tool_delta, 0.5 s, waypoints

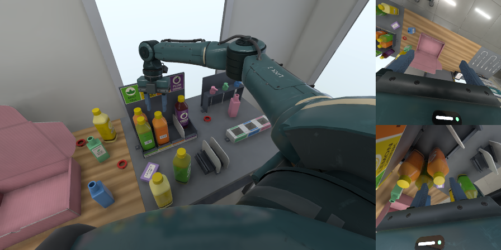R -125 401 485, -2 98 -21, 99 0 -11, 52. L -480 -37 4, 0 100 0, -81 0 -59, 110. Base. Head -36 46. Camera 627, 0 72 70, 100 0 0

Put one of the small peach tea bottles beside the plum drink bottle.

R501502533 L500500500
